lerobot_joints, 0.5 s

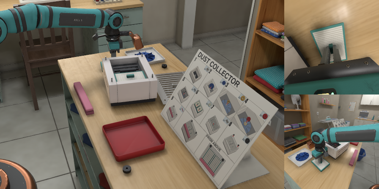R joints 8 16 87 0 76 25, 808 -100 29, 0 0 -100, 54 84 0, 11. Camera -144 -1240 775, 60 59 -54, 70 -71 1
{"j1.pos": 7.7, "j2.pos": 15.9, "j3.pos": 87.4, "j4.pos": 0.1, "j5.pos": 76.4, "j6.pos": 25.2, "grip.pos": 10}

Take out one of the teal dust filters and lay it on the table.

{"j1.pos": 7.7, "j2.pos": 16.0, "j3.pos": 87.4, "j4.pos": 0.1, "j5.pos": 76.5, "j6.pos": 24.7, "grip.pos": 29}
